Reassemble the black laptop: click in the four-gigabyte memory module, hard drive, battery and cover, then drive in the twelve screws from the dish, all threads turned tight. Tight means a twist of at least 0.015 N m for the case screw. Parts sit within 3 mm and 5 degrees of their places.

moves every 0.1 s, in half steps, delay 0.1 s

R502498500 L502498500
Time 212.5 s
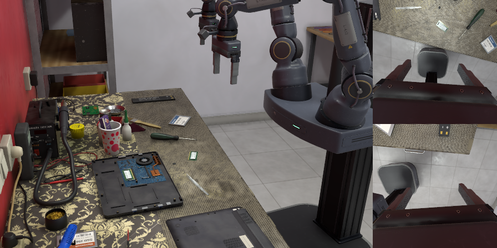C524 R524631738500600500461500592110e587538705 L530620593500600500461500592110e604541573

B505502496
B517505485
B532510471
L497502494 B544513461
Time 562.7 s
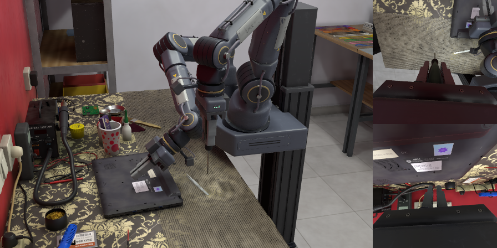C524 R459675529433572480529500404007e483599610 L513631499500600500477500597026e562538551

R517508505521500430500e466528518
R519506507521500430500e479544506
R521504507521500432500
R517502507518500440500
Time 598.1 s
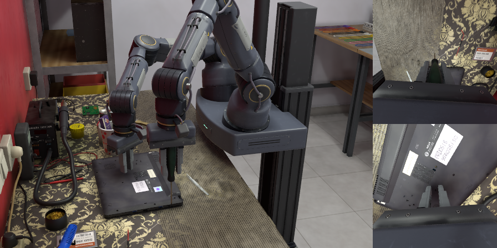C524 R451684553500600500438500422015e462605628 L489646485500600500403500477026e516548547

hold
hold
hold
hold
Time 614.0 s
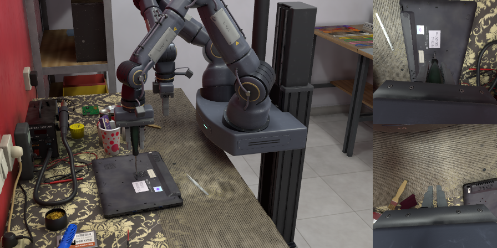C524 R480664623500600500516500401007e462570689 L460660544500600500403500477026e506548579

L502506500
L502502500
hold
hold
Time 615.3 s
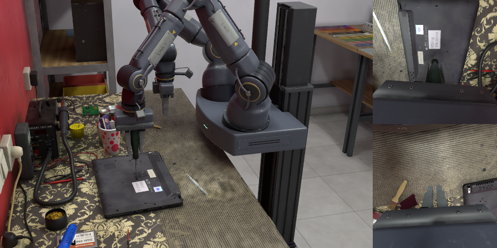C524 R480664623500600500516500401007e462570689 L460663544500600500403500477026e504549579

hold
L502498500
L502500500
hold
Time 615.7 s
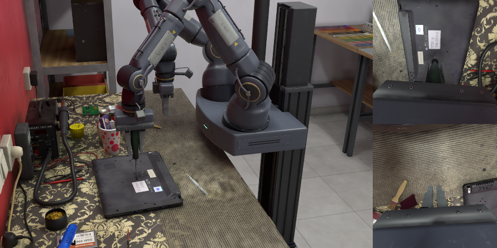C524 R480664623500600500516500401007e462570689 L460663544500600500403500477026e504549579

hold
hold
L502478500
L502462500
L502470502
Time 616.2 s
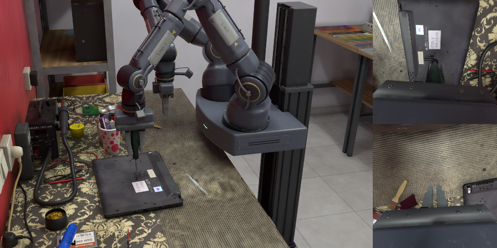C524 R480664623500600500516500401007e462570689 L460660543500600500403500477026e506547579

L502488502
hold
hold
L523498490
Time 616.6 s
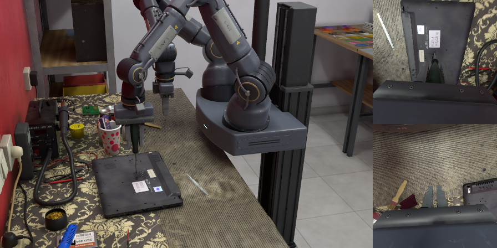C524 R480664623500600500516500401007e462570689 L460657544500600500403500477026e507547580

L539498481
L530498485
hold
hold
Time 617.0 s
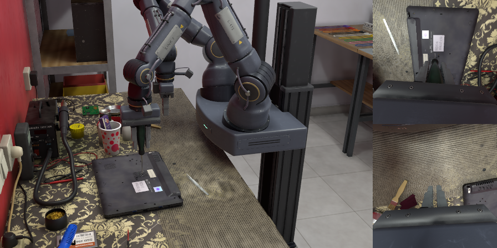C524 R480664622500600500516500401007e462570689 L465657541500600500403500477026e510545577

hold
L482498515
L468496526
L475496520
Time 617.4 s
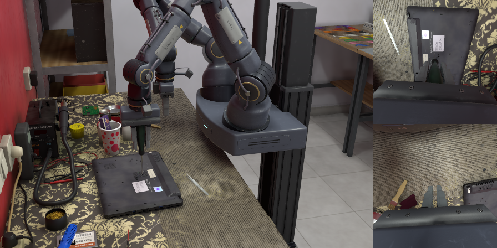C524 R480664622500600500516500401007e462570689 L463657543500600500403500477026e508546579

L491498510
hold
hold
hold
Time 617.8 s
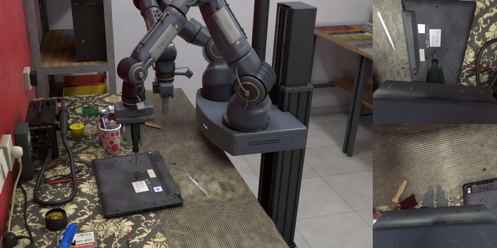C524 R480664623500600500516500401007e462570689 L461657545500600500403500477026e507546580

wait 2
L502506500
L500514500
L500514502
L502510502498500500500
L502506500
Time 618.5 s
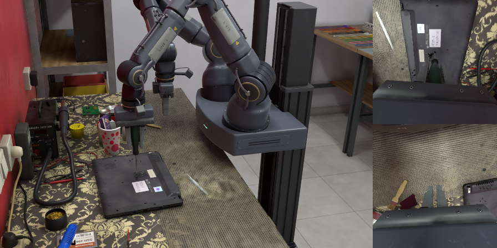C524 R480664623500600500516500401007e462570689 L460660545500600500403500477026e506548580

L502502500
hold
hold
L502500502
L500502502
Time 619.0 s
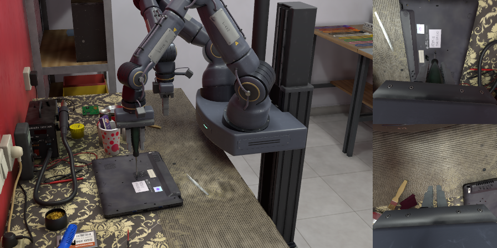C524 R480664623500600500516500401007e462570689 L460661545500600500403500477026e505548580

L500504502
L502504502
hold
hold
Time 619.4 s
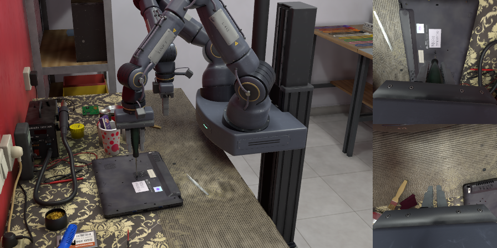C524 R480664623500600500516500401007e462569689 L460662545500600499403500477026e505548580

hold
L502488500
L502476500
L501476494
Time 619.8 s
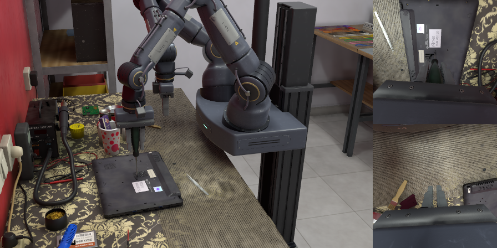C524 R480664623500600500516500401007e462570689 L460659545500600500403500477026e506547580

L500486490
L501494492
L502496498
hold
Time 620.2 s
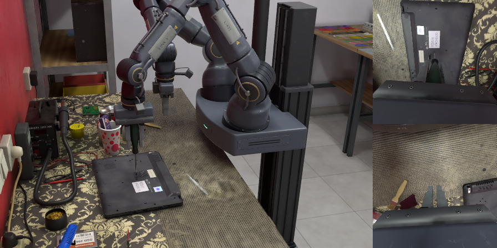C524 R480664623500600500516500401007e462570689 L460658543500600500403500477026e507547580

hold
hold
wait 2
L502508500
L502516500
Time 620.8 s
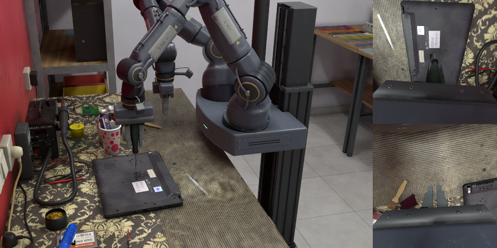C524 R480664623500600500516500401007e462570689 L460658543500600500403500477026e506547580

L500516500
L500510500
hold
L502502502
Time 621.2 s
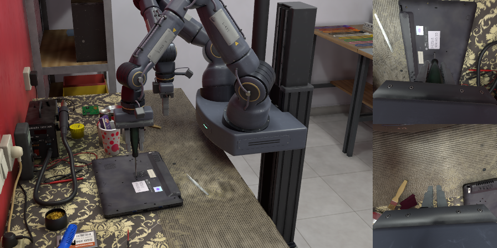C524 R480664623500600500516500401007e462570689 L460661543500600499403500477026e505548579

hold
hold
hold
L502500500
hold
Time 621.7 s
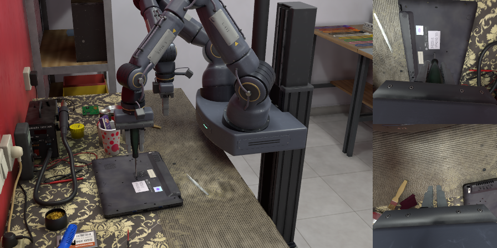C524 R480664623500600500516500401007e462570689 L460661543500600500403500477026e504548579

L502502502
hold
L500502502
L500502500
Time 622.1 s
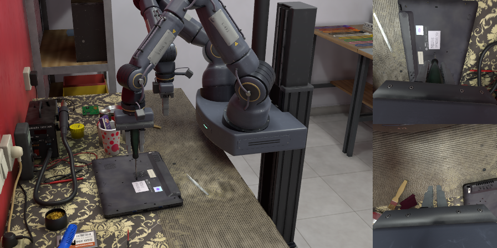C524 R480664623500600500516500401007e462570689 L460662544500600500403500477026e504549579

L502502500
hold
hold
hold
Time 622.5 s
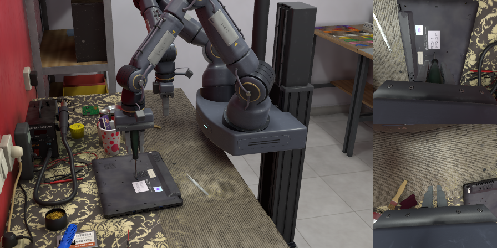C524 R480664623500600500516500401007e462570689 L460663543500600500403500477026e504549579

hold
hold
L502500500
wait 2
L502480500
L502464500
L502470502
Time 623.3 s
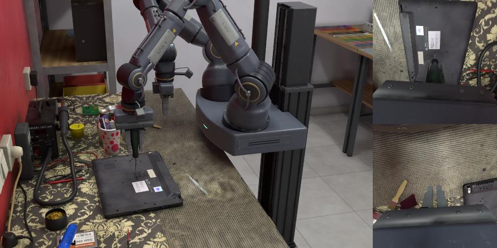C524 R480664623500600500516500401007e462570689 L460659543500600500403500477026e506547579

hold
hold
hold
hold
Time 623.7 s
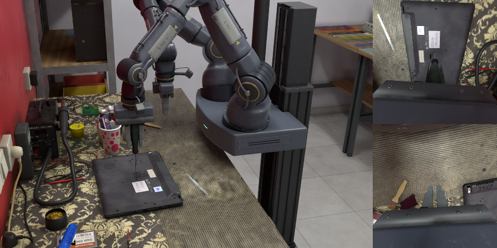C524 R480664623500600500516500401007e462570689 L460658543500600500403500477026e507547580

R490508473500504498505 L502484500
R476520443499510496500 L502468498
R467526422499512494500 L510450484
R464528419499512494500 L519444466
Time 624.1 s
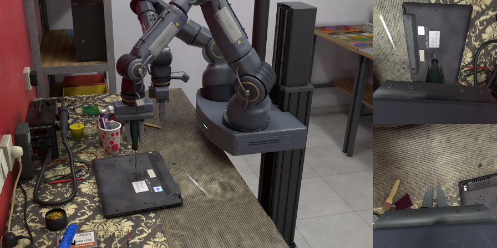C524 R475668612503600500510500400007e457575681 L461651542500600499403500477026e511544579

R466528418501514496505 L531458442
R464528417501514496497e480550430 L540480422
R463528413499514494500e483554432 L546494411
R464530415499514494500e489554433 L548498411
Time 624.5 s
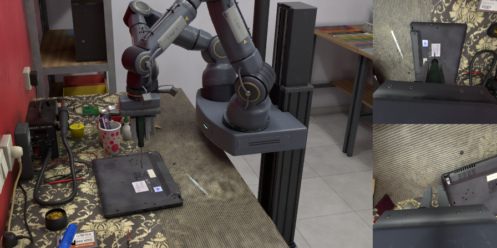C524 R467674594508600500499500400012e453586665 L468646526500600500403500477026e515542571

R464528417499514496500 L546498413
R464528419499512496500 L548498411
R471528436497510496500 L546496411
R483528458498508498500 L545498416
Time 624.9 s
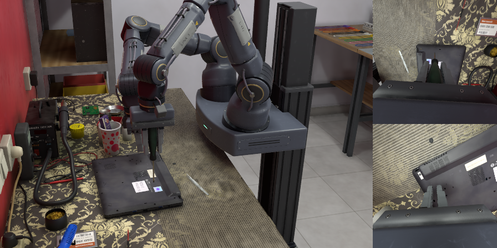C524 R460681577512599499490501400009e453596651 L478646507500600500403500477026e517544560

R491518481 L547498415e489518455
L545498416500498500500
R500498502500500500500 L537498431
L531498444
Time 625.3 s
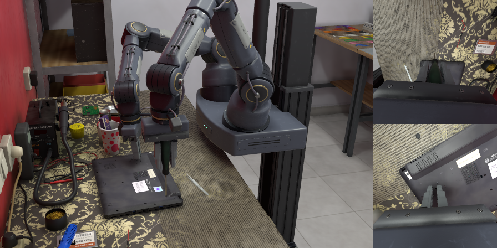C524 R458683574512599499488500401009e453598649 L487646489500600500403500476026e515547551

L518498473
L507496493
L500496502
hold
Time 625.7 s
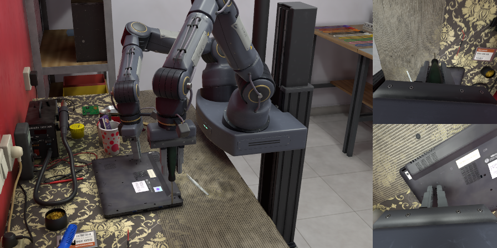C524 R458683574512599499489500401009e453598649 L489646485500600500403500476026e515548548

hold
hold
hold
R501496504 L501498504
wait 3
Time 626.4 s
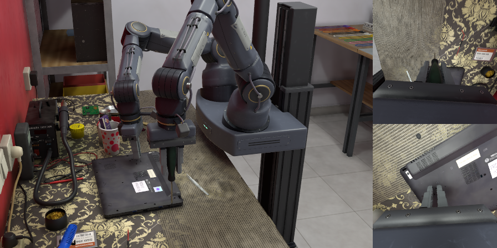C524 R458683575512599499489500401009e453598649 L489646485500600500403500476026e515548548

R496500488
R492500475
R491498471
R492498475
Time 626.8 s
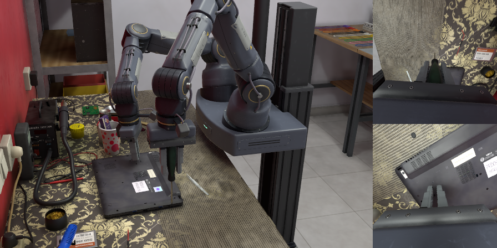C524 R457683570512599499489501401009e454600645 L489646485500600500403500476026e515548548

R496504488
R500508498
R500510502
R500510502
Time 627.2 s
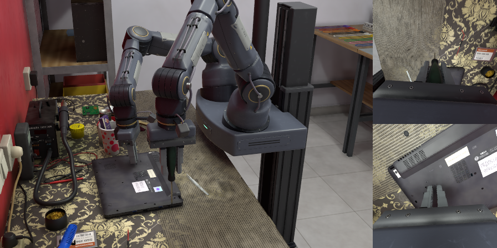C524 R456685568512599499489500401009e455601643 L489646485500600500403500476026e515548548

R500508502
hold
hold
R502500502
hold
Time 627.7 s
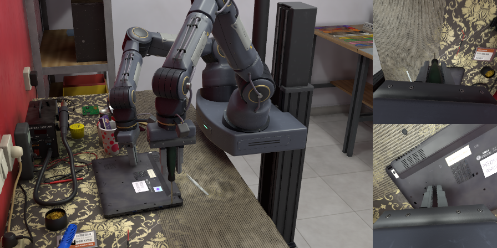C524 R456686568512599499489500401009e455602643 L489646485500600500403500476026e515548548

hold
hold
hold
R500498502
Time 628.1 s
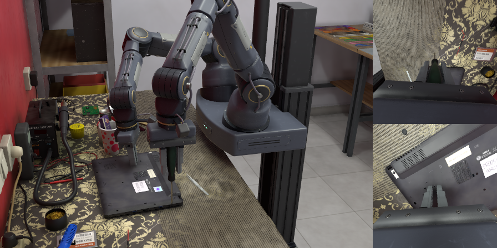C524 R456686568512599499489500401009e455602643 L489646485500600500403500476026e515548548

hold
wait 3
R502496502
hold
hold
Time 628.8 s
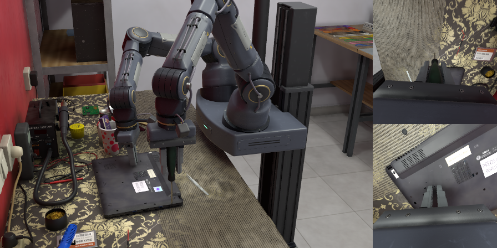C524 R456686568512599499489500401009e455602643 L489646485500600500403500476026e515548548

hold
R500500502498500500491
hold
R500498502500500500500
hold
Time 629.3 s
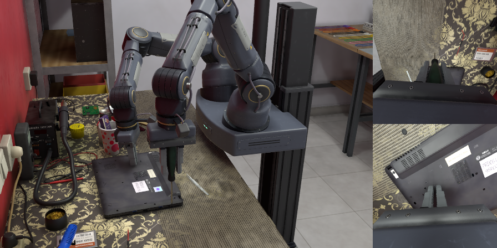C524 R456686568512599499489500401000e455602643 L489646485500600500403500476026e515548548

hold
hold
hold
hold
R503484504
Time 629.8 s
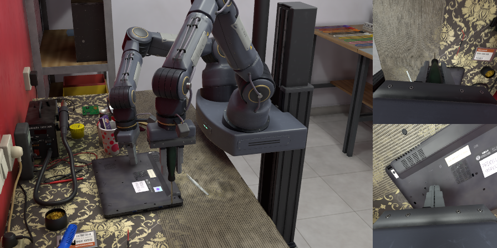C524 R456686568512599499489500401000e455602643 L489646485500600500403500476026e515548548

R503472504e499492506
R500478502
R500492502
L500496502
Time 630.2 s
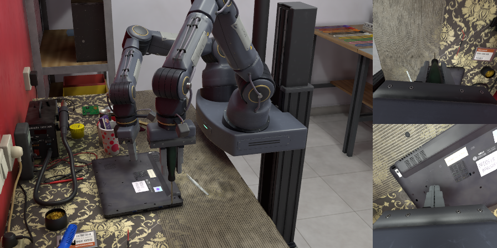C524 R456682568512599499489500401000e455600644 L489646485500600500403500476026e515548548

hold
R500494500500500502500
R490478487499496516500
R480464475498494535500
R479474471499490553500
